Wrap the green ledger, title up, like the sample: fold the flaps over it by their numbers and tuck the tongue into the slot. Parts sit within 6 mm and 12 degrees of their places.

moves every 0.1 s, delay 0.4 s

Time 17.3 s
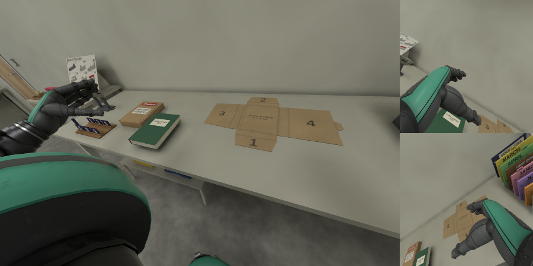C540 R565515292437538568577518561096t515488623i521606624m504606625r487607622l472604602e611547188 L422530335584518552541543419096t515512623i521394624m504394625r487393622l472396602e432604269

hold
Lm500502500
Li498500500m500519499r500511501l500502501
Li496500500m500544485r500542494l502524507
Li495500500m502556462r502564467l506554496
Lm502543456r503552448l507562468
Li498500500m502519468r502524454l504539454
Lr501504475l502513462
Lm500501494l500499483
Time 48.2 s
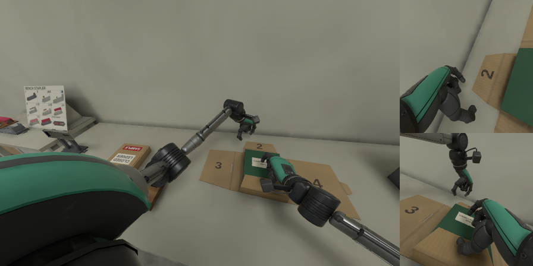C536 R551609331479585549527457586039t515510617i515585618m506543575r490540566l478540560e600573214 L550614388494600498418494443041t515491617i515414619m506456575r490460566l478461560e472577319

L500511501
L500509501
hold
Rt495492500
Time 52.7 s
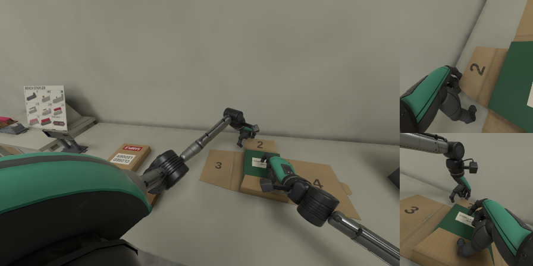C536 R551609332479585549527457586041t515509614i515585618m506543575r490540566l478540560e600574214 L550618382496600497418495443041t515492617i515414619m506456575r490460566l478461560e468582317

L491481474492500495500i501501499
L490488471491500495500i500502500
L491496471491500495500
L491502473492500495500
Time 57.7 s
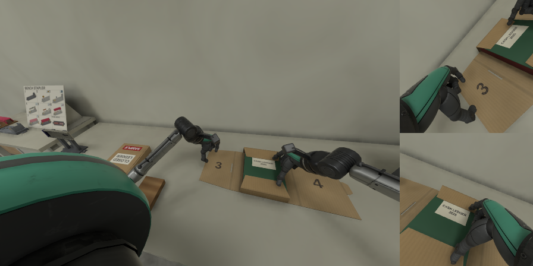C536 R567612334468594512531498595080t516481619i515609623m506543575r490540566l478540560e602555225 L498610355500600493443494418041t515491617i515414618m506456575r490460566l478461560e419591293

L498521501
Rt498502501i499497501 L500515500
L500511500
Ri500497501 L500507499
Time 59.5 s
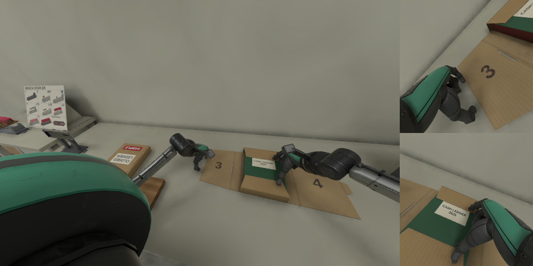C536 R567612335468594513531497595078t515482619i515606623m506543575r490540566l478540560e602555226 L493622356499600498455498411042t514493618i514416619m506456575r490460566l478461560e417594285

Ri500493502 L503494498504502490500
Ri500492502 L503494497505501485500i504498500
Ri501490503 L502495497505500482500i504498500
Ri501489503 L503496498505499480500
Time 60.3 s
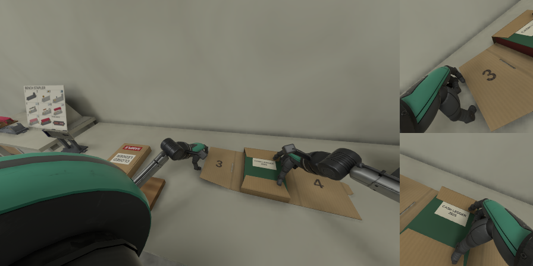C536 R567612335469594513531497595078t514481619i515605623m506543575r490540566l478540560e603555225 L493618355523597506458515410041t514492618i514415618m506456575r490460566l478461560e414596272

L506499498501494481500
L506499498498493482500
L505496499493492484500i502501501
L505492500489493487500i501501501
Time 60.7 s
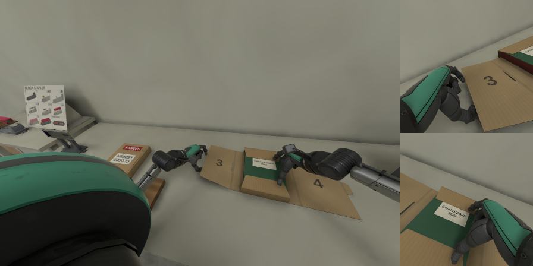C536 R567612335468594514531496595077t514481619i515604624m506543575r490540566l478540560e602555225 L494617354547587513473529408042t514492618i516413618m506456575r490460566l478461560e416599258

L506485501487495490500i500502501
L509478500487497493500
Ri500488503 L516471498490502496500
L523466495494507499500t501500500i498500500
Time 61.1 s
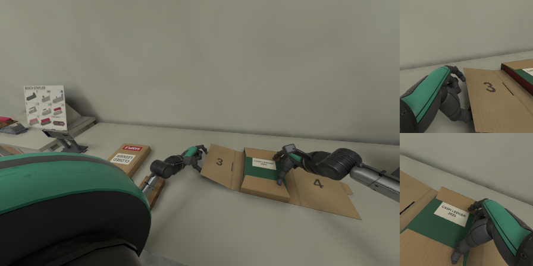C536 R567612335468594514531496595077t515481619i516604624m506543575r490540566l478540560e602555225 L496615354563576514489526404042t515492618i517414618m506456575r490460566l478461560e421601252

L531466493494510501500
L537470492494511503500
L543478490494511505500t502501499
L546487488495510506500
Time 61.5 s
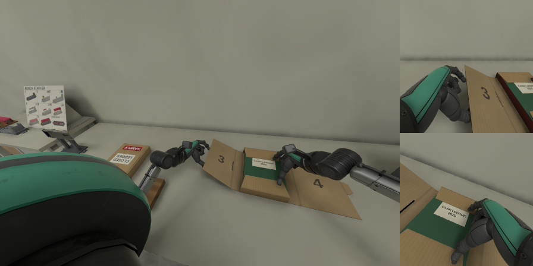C536 R567612335468594514531496595077t515481619i516603624m506543575r490540566l478540560e602555225 L502604352568573502489513401041t514492618i517415619m506456575r490460566l478461560e424604259

L547498487496507508500
L545507488498505509500
Rt498503501 L539513489500503508500
L530515491501501505500
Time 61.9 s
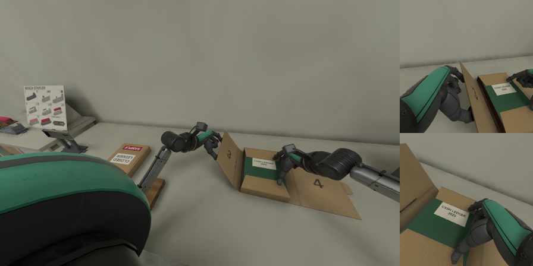C536 R567612335468594514531496595077t515481619i515603624m506543575r490540566l478540560e602555225 L519595347563576487475504403042t515492617i515415619m506456575r490460566l478461560e430604278

L517510495t501500501
hold
Ri500488503 L500501501500500500500
L500501501
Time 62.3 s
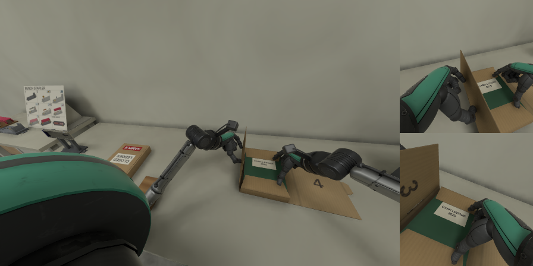C536 R567612335468594514531496595077t515481618i515603624m506543575r490540566l478540560e602555225 L534599343554583483470500405042t515492617i515415619m506456575r490460566l478461560e439604286

Lt500499500
hold
L502505500499500499500
L504510500499499497500
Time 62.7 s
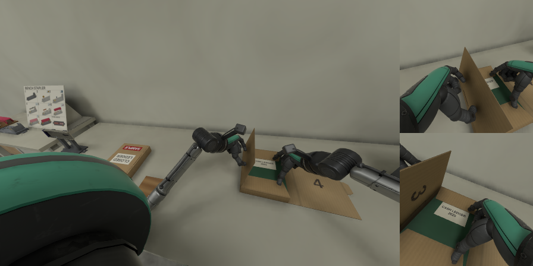C536 R567612335468594514531496595077t515481618i515603624m506543575r490540566l478540560e602555225 L535600342553583483470500405042t516492617i515415619m506456575r490460566l478461560e440604286

L507514499498499495500
Rt497502501 L508516498498500493500
L508516498498500493500
R498508498 L507516499498500493500t500501500
R502503498 L506512499498500494500
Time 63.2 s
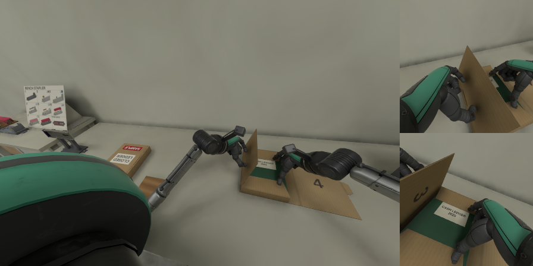C536 R567612335468594514531496595077t514482618i515603624m506543575r490540566l478540560e602555225 L537603342557581482470500404041t515491617i515415619m506456575r490460566l478461560e440605284

R507498498497499503500 L504510499498500495500t499501500
R516492497496500503500t498502501 L504507499
R523488494497500503500 L505506499499499498500t498501500
R524489490497500499500t500501501i499498500 L505506499500500498500t498501500
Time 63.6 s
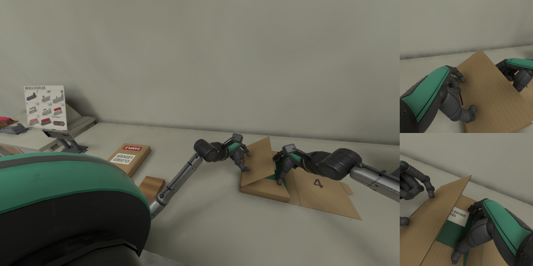C536 R567612335468594513531497595076t514482619i516602625m506543575r490540566l478540560e602555225 L540608341564574480470500405041t516491617i515414619m506456575r490460566l478461560e439606278

R520495487497500494500t502502502i499501499e507488491 L505507498500500498500i500500499
R513498485496499488500t502503503i499511498 L505508498t499500500
R509498484495499485500t502503502i500513497 L505508498
R505500487496500489500 L503506499
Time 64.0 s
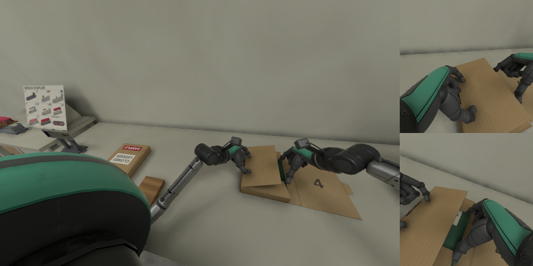C536 R575608332466594510531501595069t512484620i516592627m506543575r490540566l478540560e605553222 L541610340567571479470500405042t515492617i515414619m506456575r490460566l478461560e440607276

R502500494498500495500i501504499
Ri500504499
hold
R500500501
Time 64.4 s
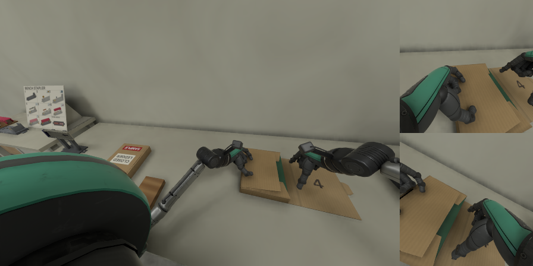C536 R580608326481598505530501595071t514487623i515602625m506543575r490540566l478540560e606549220 L543613340568571479470500405042t515492617i515415618m506456575r490460566l478461560e440607275

hold
hold
R499499500 Lt500499501
hold
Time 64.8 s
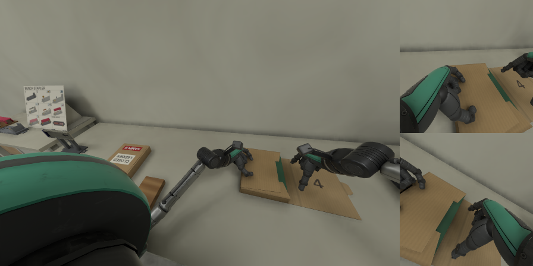C536 R580608326483598504530502595072t515487623i515605624m506543575r490540566l478540560e607548220 L543613340568571479470500405042t515492617i515415618m506456575r490460566l478461560e440607275

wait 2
R517500487499499498500t500505501i500496501 L501502500t498500500
R534501475497498495500t500510502i500491502 L501503500
R545501468496497494500t500512501i500486501l501499500e513492469 Li500500501
R544502468496497494500t500512500i500486496e511491470 L501504499
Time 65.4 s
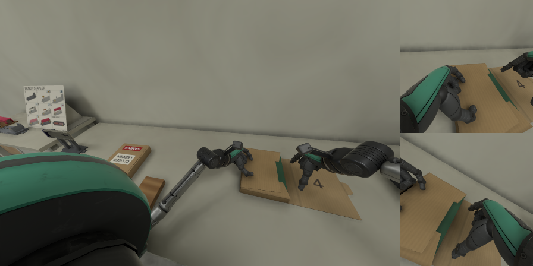C536 R580608326483598504530502595072t515487623i515605624m506543575r490540566l478540560e607548220 L543613340567571479470500405041t516492618i515415618m506456575r490460566l478461560e440607275

R544502469497497494500t500511495i500489493e509494470 L500505500499500501500t497499500
R542503470497497494500i500496495e507496471 L500506500
R539505473497497495500t500504494i500499497e505497475 Li499500500
R534506477498497496500t500504502i500495500m500500499r500500499l500500499e504498479 L501506500
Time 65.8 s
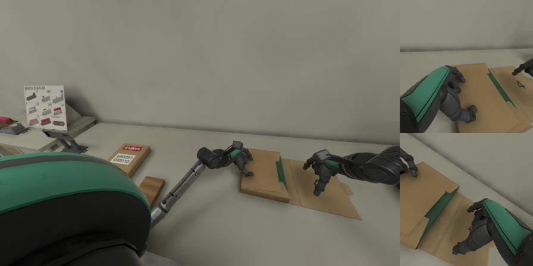C536 R593608316489599500527503596055t515498625i515593626m506543575r490540566l479539560e611545209 L543613340568571479470500405041t516492617i515415618m506456575r490460566l478461560e440607275

R527507484499498498500t501499501i500500499m500500499r499500500l500501500 Lt496500500i498500500
R521510489500498499500t500500498m500500499r499500500
R516515494501498499500t499500496m500500501
R512519496t499500497m500500501
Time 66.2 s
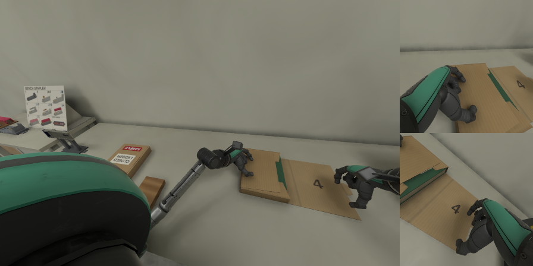C536 R610610304497600496524505597042t515508619i515586619m506543575r490540566l479539560e613544199 L543614340568570479470500405041t516492617i516415618m506456575r490460566l478461560e440607276

R507518498r501500500
R503515500500499500500l500499500 Lt496500500i498499501
R501512501 Lt495499500
R500511501
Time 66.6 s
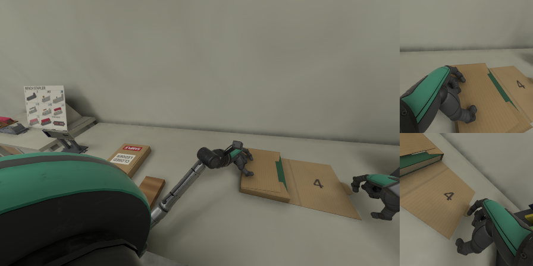C536 R618614300499600496521504598041t515509618i515586619m506543574r489540566l479540560e614546195 L543613340568570479470500405041t516492617i515415618m506456575r490460566l478461560e440607276

R500509501 L500507499
R500507501
R500507500 Lt495500499
hold
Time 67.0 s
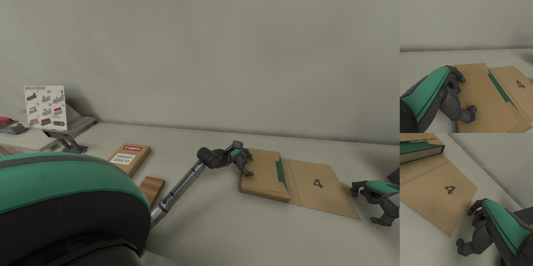C536 R619620299499600496520504598042t515508618i515586619m506543575r490540566l479539560e613548196 L543613340568570479470500405041t516492617i515415618m506456575r490460566l478461560e441607276

hold
R496504500 L501507500499500501500
R491502501 L502507500500500501500i498500500
R488501502i500502501
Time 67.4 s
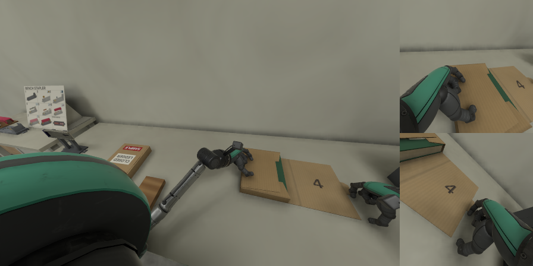C536 R619621300500600498520502598041t515508618i515584618m506543575r490540566l478539560e613549196 L543613340568570479470500404041t515491617i515414619m506456575r490460566l478461560e441607275

R490501503 L502507500500501501500t496500501
R493500503
R494498503500500501500 Lt497500501
R494496502501499501500i502500501 Li500499500
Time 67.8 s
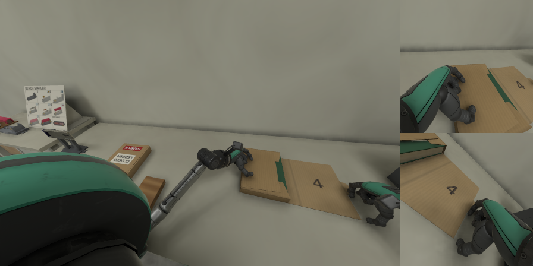C536 R617621300500600497520503598042t515508618i514586618m506543575r490540566l479539560e613549196 L543613340568570480471501404041t514492616i514414618m506456575r490460566l478461560e441608275

R494494502503499500500 Li501500500
R494493501507498500500i503500500
R494493501512498500500
R494494500516499500500i504500500 Lt496501501
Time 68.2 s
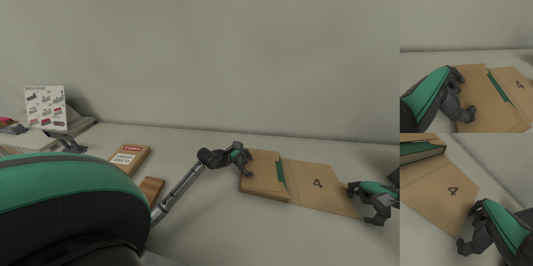C536 R616620300500600497522503598042t515508618i513586619m506543575r490540566l479539560e613549196 L543613340568570479470501405041t515492617i514415618m506456575r490460566l478461560e440607275

R493494500519499500500i504500500
R492495500520501500500i504500500
R490496501521503500500i504500500
R488497501520505500500i504500500
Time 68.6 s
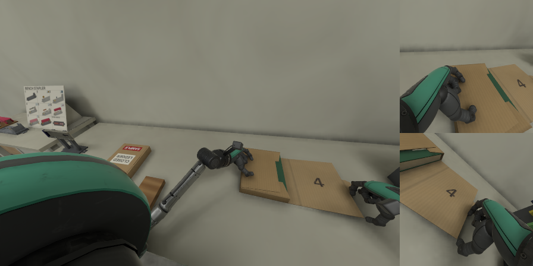C536 R616617300501599512522488597042t515508618i513585618m506543575r490540566l479539560e613550189 L543613340568570479470500405041t515492617i515414618m506456575r490460566l478461560e440607275

R487498502519507500500
R487498504517509499500 Lt495501501
R487498505516510499500i505497501
R488496505513511500500e485529495 Lt495501500
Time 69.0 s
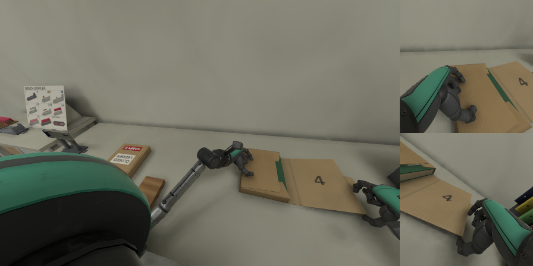C536 R615615300505592538528462588042t515508618i514587618m506543575r490540566l479539560e611558179 L543613340568570479470500405041t516492617i515415618m506456575r490460566l478461560e440607276

R492493505508512502500i505496501 Li500500501
R498484505500510507500i504495501
R504477505493508512500i503495500 Lt494501500
R505475505490506515500
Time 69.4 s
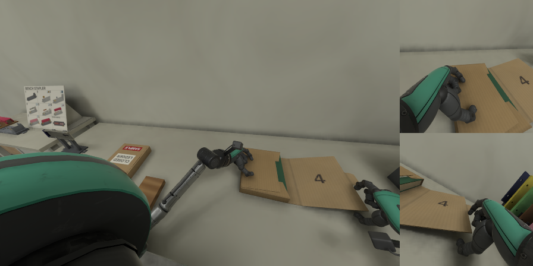C536 R612613301514582556540444573043t515508618i515589618m506543575r490540566l479539560e604571174 L543613340568570479470500405041t516492618i515415618m506456575r490460566l478461560e440607276

R502479504489505516500i497501500
R497481505489501517500 Li499499500
R494481506490497517500t501501499i497502500
R491481508491494517500
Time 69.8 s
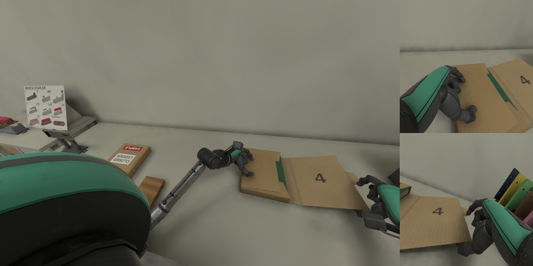C536 R613606302509586550557455569041t515508618i519583618m506543575r490540566l479539560e607568177 L544613340568570479470501405041t516492617i515415619m506456575r490460566l478461560e441607275

R488481510493492518500
R483481513495490518500
R479482517497488516500
R473484522497486513500
